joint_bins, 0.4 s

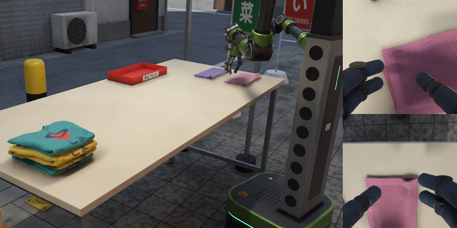R joints 22 -18 126 30 -70 139, 419 -291 124, 13 3 -99, -94 -31 -14, 44, tips 0 -31 146, 12 30 147, -12 30 147. L joints -31 2 101 28 -82 117, 431 -32 68, 9 9 -99, -5 -99 -10, 37, tips 0 27 145, 12 -27 146, -12 -27 146. Torso joints 694. Base. Camera -895 1722 603, 67 -65 -35, -68 -73 4

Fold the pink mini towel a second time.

133 133 129 130 118 125 90 128 128 128 128 128 128 128 128 128 138 129 118 134 150 154 75 128 130 128 128 128 129 128 129 128 128 128 128 128
